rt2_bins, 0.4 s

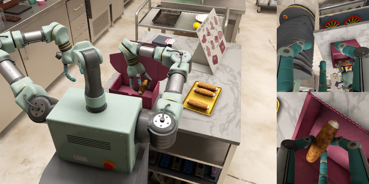R 486 -47 73, -3 -32 -95, 9 94 -32, 35, tips 0 -29 147, 19 14 144, -19 14 144. L 403 255 159, -3 -34 -94, 97 23 -11, 60, tips 0 38 146, 33 -19 147, -33 -19 147. Base. Camera -523 -270 867, 76 18 -62, 23 -97 0

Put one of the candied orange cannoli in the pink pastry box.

0 127 119 101 128 128 128 219 128 126 129 131 129 129 126 129 129 128 128 128 128 128 128 146 128 128 128 128 128 128 128 128 128 128 128 128
